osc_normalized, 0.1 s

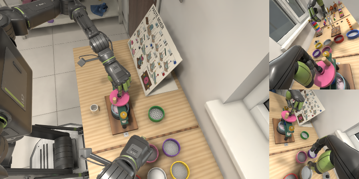R 416 -283 263, 5 5 -100, 71 71 7, 29, tips 15 24 124, 24 68 125, 6 69 125, -10 40 66, -22 39 59. L 430 -9 200, 7 -29 -95, -42 86 -29, 0, tips 21 -44 80, 17 -48 125, 7 -43 74, -10 -40 66, -22 -38 60. Base. Camera 366 -435 916, 15 51 -85, 97 -26 2

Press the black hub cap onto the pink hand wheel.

[0.000, 0.000, 0.000, 0.000, 0.000, 0.000, 0.39, 0.000, 0.000, 0.000, 0.000, 0.000, 0.000, 0.000, 0.000, 0.000, 0.000, 0.000, 0.000, 0.000, 0.000, 0.000, 0.007, -0.050, 0.010, 0.010, 0.025, 0.001, 1.00, 0.000, 0.000, 0.000, 0.000, 0.000, 0.000, 0.000, 0.000, 0.000, 0.000, 0.000, 0.000, 0.000, 0.000, 0.000, 0.000, 0.000, 0.000]
